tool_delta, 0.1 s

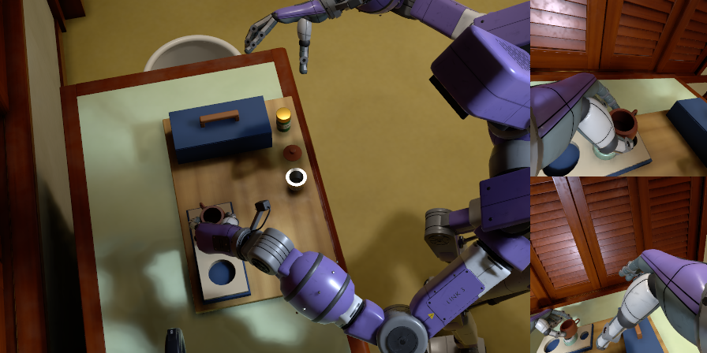R 1 1309 1000, -36 64 -68, -93 -23 28, 96, tips 15 -12 123, 21 106 124, 4 106 125, -13 107 122. L -136 1526 746, -9 71 70, 99 -1 14, 33, tips 15 -14 124, 15 -80 126, 6 -44 63, -10 -42 56. Base. Camera 2438, -1 87 48, 100 2 0

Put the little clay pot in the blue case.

R500500500500500500500 L460500463477501524485t501488499i501512499m500500500r500500500 B500500500
